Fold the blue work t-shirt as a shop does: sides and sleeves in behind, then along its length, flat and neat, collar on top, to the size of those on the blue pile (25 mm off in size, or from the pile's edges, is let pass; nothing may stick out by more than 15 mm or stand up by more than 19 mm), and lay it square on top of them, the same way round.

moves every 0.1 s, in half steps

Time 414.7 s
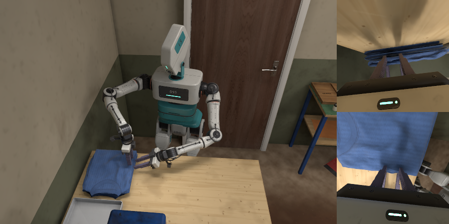C539 R429827530500600500510500599045e397746596 L436833529412547509490500400045e563800555

R500534500
R500528500
R500518500
R500504500
R501494502
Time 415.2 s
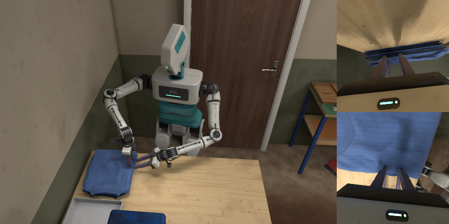C539 R429831529500600500510500599045e398748596 L436833529412547509490500400045e563800555

R501482502
R500474500
R500470500e503480501 L503500501
R500470500 L513500499
R499472498 L526500496500500500510
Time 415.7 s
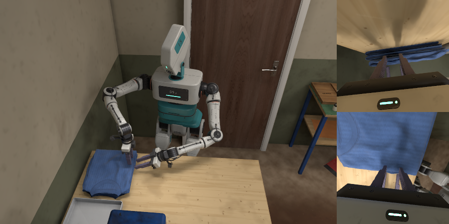C539 R429824530500600500510500600045e398745596 L438833529412547509490500400045e564800555

R494474497 L527500491500500496500
R484476493 L524502486499500491540
R476480491 L520502479498500489540
R472486488 L520506472500500488540
R474488487 L518504468500500488540
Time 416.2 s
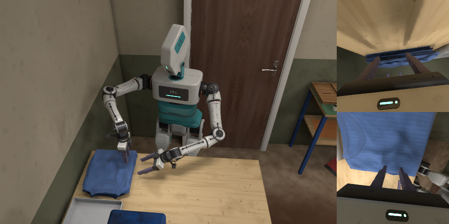C539 R424819527500600500510500599045e397743597 L444834523417554508490500400105e567797553

R477492488 L512504470499500491533e490476487
R487496494 L505502481e495482491
L501500495499500498500e498494497
R500500500
hold
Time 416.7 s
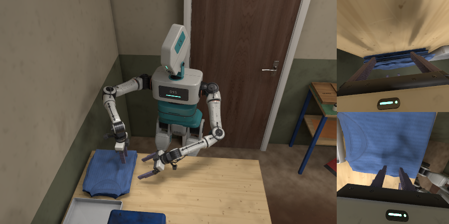C539 R422818526500600500510500599045e397743597 L446834520418557508490500400128e566793552

R497498499500500500504
R483494498500500504500
R466488497501500506510
R453484495501500509500
R445482493502500511511
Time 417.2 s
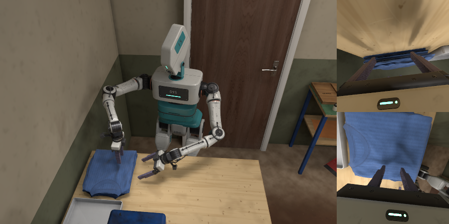C539 R414815525495600500510500600062e397742597 L445834520418557508490500400128e566793552

R439482494503500512500e506486499
R436484494501500513509
R430486492499500514500
R426492493502500515508
R426498493502500515500
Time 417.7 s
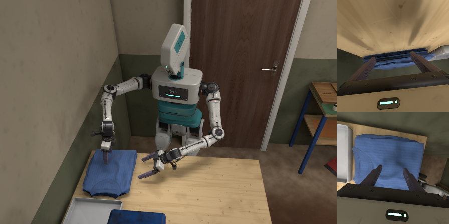C539 R395812523482598502510500600079e398741597 L445834520418557508490500400128e566793552

R426500493502500515508
R427500494501500513500
R431502494501500513508e508504493
R436504494501500513500e509504495
R440502493500500512505e508506493
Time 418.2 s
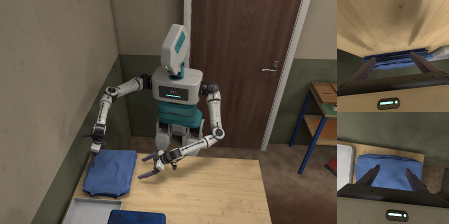C539 R376812522471596503510499600100e400743595 L446834520418557508490500400128e566793552

R449504495499500510500
R459506497501500509500
R476504498
hold
hold
hold
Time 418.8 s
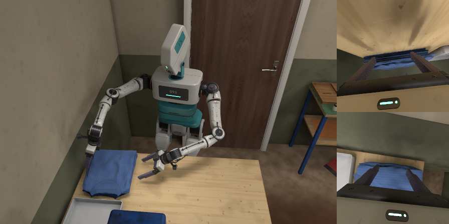C539 R368813521466594504510500600100e402745593 L446834520418557508490500400128e566793552

L500478500501500497487
L502456499500500493470
L502440499499500491500
L498434501499500491460
L494430501498500492470
